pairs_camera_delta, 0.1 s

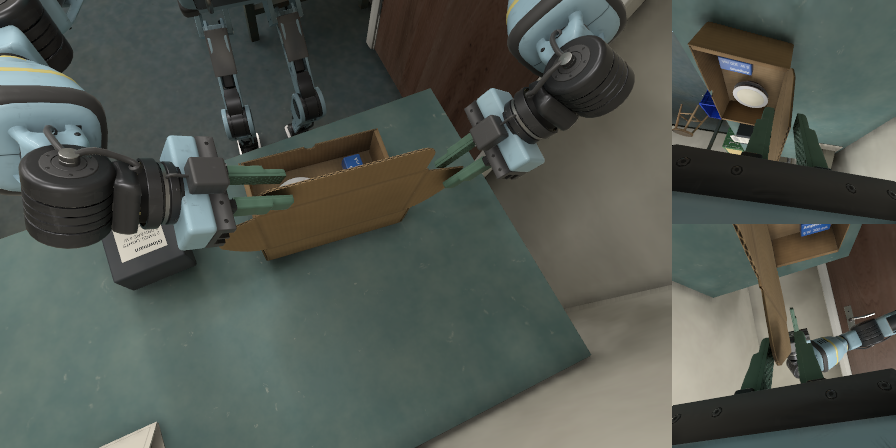R -70 -41 482, 80 -8 60, -31 -90 30, 24. L 170 -79 607, -55 41 72, 30 91 -29, 24. Base. Camera 738, 5 -33 -94

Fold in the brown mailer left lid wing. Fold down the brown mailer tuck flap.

R: position x=+16 y=-1 z=+13 rotation rx=-0.1 ry=+0.2 rz=+0.6 grip=-24 | L: position x=-12 y=+10 z=+16 rotation rx=-0.2 ry=+0.0 rz=-0.1 grip=-24 | base forward=+0 left=+0 turn_left=+0.0
